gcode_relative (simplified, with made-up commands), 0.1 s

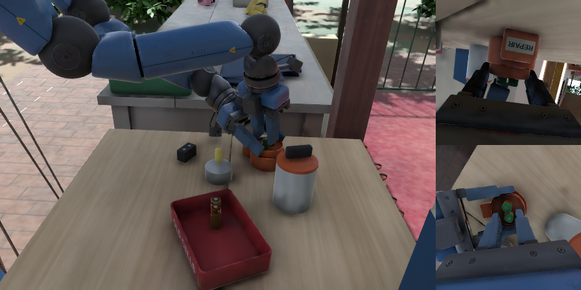R 668 -134 78, 16 13 -98, 62 -78 0, 28. L 678 -127 53, 54 -75 -38, 81 59 0, 65. Base. Camera 466 -805 457, 12 85 -51, 99 -14 1

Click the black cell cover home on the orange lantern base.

T1 G91 G1 X-6.0 Y-1.6 Z15.1 A0.0 B-0.6 C0.5 S27.8
T2 G91 G1 X0.0 Y0.0 Z0.0 A0.0 B0.0 C0.0 S54.8
